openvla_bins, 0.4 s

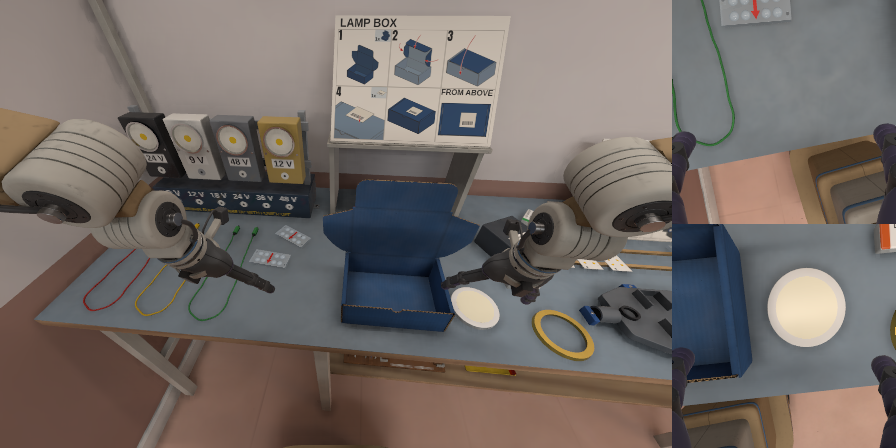R 298 135 497, 7 54 84, 97 15 -18, 126, tips 0 -74 146, 0 74 147. L -200 109 489, 9 48 87, 97 16 -19, 126, tips 0 75 146, 0 -74 147. Base. Head 0 41. Camera 1369, 0 -75 -66

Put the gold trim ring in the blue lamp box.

198 146 133 130 198 182 255 128 128 128 128 128 128 128 128 128 128 128 128 255 128 128 128 128 128 128 128 128 128 128 128
